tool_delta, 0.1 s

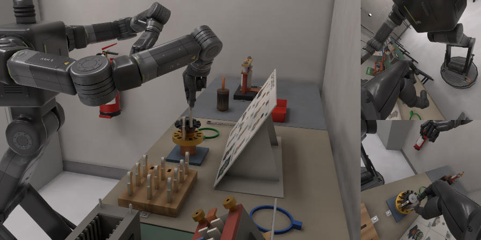R 29 323 1012, 0 100 2, -20 -2 98, 5, tips 16 32 124, 17 59 126, 7 45 63, -10 43 56, -22 42 51. L -154 278 1315, 0 100 0, 55 0 83, 30, tips 16 -16 107, 16 -78 108, 6 -43 74, -10 -40 66, -21 -39 59. Base. Camera 1430, 0 36 93, 100 1 0

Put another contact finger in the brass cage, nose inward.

R500500505500500500495t503518494i502483493m500500500r500499500l500500500 L500500500500500500501t500500500i500500500m500500499r500500500l500500500 B500500500
